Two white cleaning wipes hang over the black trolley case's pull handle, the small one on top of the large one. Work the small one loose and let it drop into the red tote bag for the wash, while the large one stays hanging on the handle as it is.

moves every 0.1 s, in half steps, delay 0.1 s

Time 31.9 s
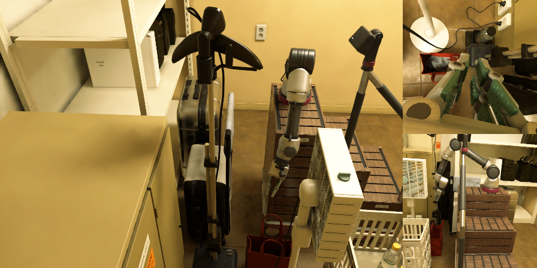C538 R572815539470589467409484538039

R501496502500500500540
R501496502500500500540
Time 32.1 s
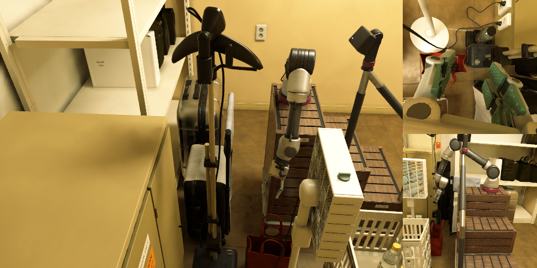C538 R572815539470590467409484538066

R503496500500500500540
R501498502500500500522
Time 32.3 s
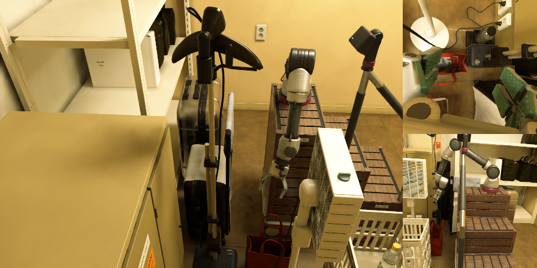C538 R572815539470590467409484538107

hold
hold
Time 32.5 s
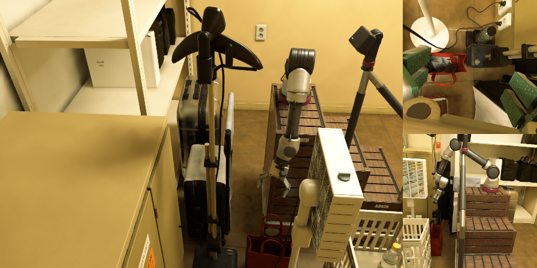C538 R572816539470590467409484538112

hold
hold
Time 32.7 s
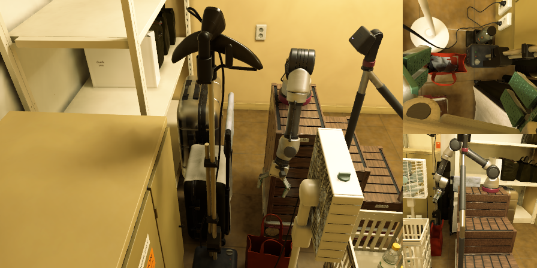C538 R572816539470590467409484538112

hold
hold
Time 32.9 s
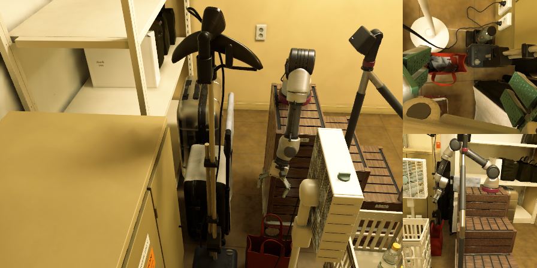C538 R572816539470590467409484538112

hold
hold
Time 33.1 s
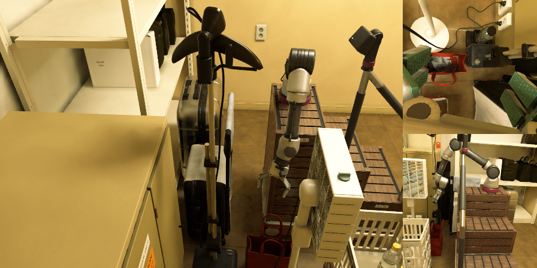C538 R572816539470590467409484538112

hold
hold
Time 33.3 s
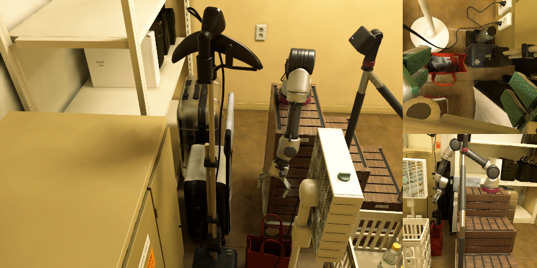C538 R572816539470590467409484538112

done
